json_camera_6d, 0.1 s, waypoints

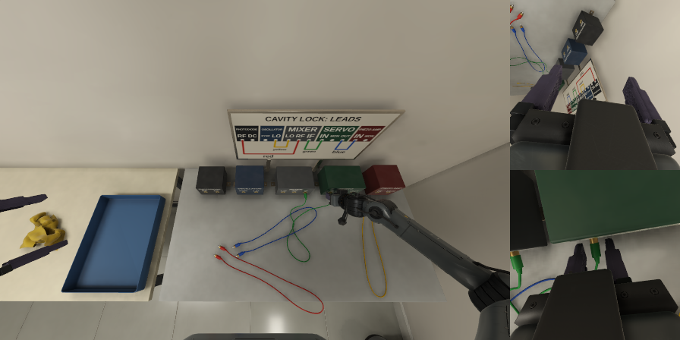R 383 128 846, 0 -3 100, 100 -1 0, 32. L -430 109 350, 28 -14 95, -40 -92 -2, 94. Base. Head 0 64. Camera 872, 0 -44 -90
{"right": {"position": [0.383, 0.128, 0.846], "rotation": [-0.007, -0.999, -0.032, 1.000, -0.007, 0.002], "gripper": 0.032}, "left": {"position": [-0.430, 0.109, 0.350], "rotation": [-0.873, 0.373, 0.316, -0.398, -0.917, -0.018], "gripper": 0.094}, "base": [0.000, 0.000, 0.000], "head": [0.000, 1.118]}

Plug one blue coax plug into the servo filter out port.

{"right": {"position": [0.380, 0.133, 0.821], "rotation": [-0.012, -1.000, -0.023, 1.000, -0.012, 0.001], "gripper": 0.032}, "left": {"position": [-0.430, 0.109, 0.351], "rotation": [-0.873, 0.372, 0.316, -0.398, -0.917, -0.018], "gripper": 0.094}, "base": [0.000, 0.000, 0.000], "head": [0.014, 1.115]}
